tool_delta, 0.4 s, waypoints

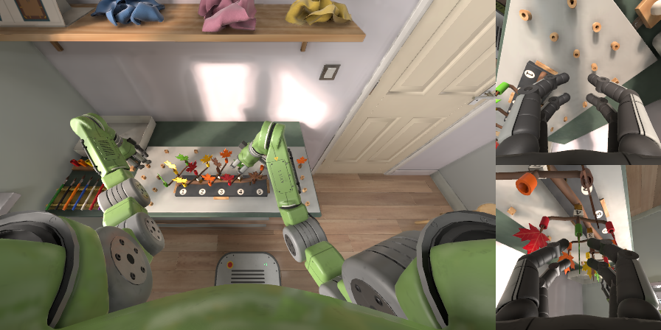R -33 578 383, -41 89 22, -50 -1 -87, 26, tips 18 -21 147, 18 21 146, -18 22 147, -18 -21 146. L -494 649 445, 17 98 12, -59 0 81, 27, tips 19 21 147, 18 -22 147, -18 -21 147, -18 21 147. Base. Head 0 57. Camera 1633, 0 84 54, 100 0 0

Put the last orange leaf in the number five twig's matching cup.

R491491447500500500501t500500500i500500500m500501500r500500500 L500500501500500500501t500500500m500500500r500500500 B500500500 E500500
